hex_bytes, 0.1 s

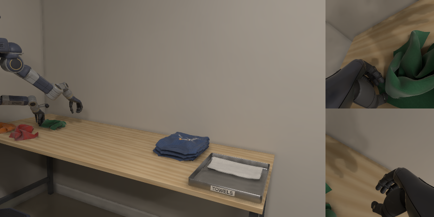R -693 479 2181, 0 100 0, 61 0 80, 27, tips 15 26 124, 21 68 126, 4 68 126, -13 68 121, -28 70 109. L -965 591 2165, 1 100 1, 5 1 -100, 23, tips 15 -27 124, 21 -64 126, 4 -66 125, -13 -66 122, -28 -67 109. Base. Camera 607, 1 19 98, 100 -5 0

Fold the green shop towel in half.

800800800800800800B7A8008008008008008008008008008008008008008008007FD80D800800800800DA67F67ED7FF800812800800811800800813800800800800800800800
